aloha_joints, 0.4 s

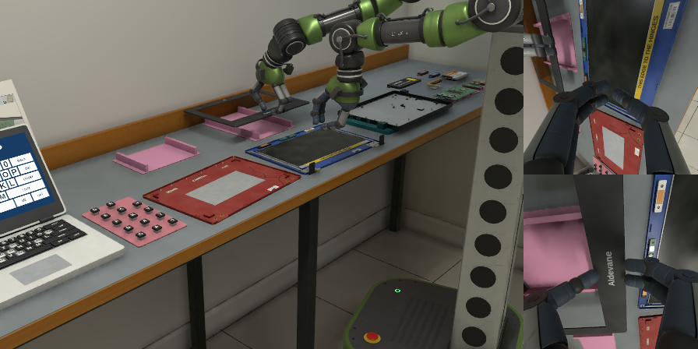R joints -38 18 56 -40 -55 -107, 518 51 60, 0 0 -100, -96 29 0, 31, tips 0 -24 129, 12 24 130, -12 24 131. L joints -8 -32 112 -2 -84 -12, 309 175 99, 54 -19 -82, -76 29 -58, 4, tips 0 11 146, 12 -10 147, -12 -10 147. Torso joints 818. Base. Camera -241 1607 605, 42 -82 -39, -89 -45 -1
[-0.147, -0.559, 1.946, -0.030, -1.464, -0.209, 0.03, 0.000, 0.011, 0.146, 0.012, -0.010, 0.147, -0.012, -0.010, 0.147, -0.668, 0.314, 0.973, -0.697, -0.964, -1.860, 0.25, 0.000, -0.024, 0.129, 0.012, 0.024, 0.130, -0.012, 0.024, 0.131, 0.818, 0.000, 0.000, 0.000]

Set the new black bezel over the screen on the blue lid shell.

[0.091, -0.255, 1.760, -0.119, -1.716, -0.467, 0.03, 0.000, 0.011, 0.146, 0.012, -0.010, 0.146, -0.012, -0.010, 0.147, -0.680, 0.300, 1.000, -0.697, -0.980, -1.857, 0.13, 0.000, -0.015, 0.125, 0.012, 0.017, 0.128, -0.012, 0.018, 0.128, 0.818, 0.000, 0.000, 0.000]
